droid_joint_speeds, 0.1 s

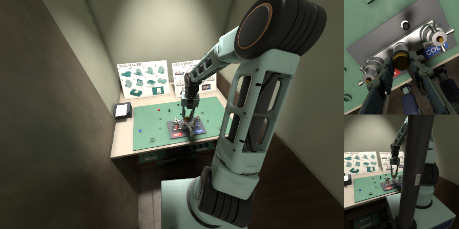R joints 23 29 26 114 -19 42 -154, 471 -7 135, 0 -1 -100, -18 -98 1, 30. Torso joints 399. Base. Camera -2 130 713, 66 -5 -75, -8 -100 0

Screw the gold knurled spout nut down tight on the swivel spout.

[-0.17, -0.04, -0.21, -0.01, 0.17, -0.02, 0.80, 0.85, 0.000, 0.000, 0.000, 0.00]
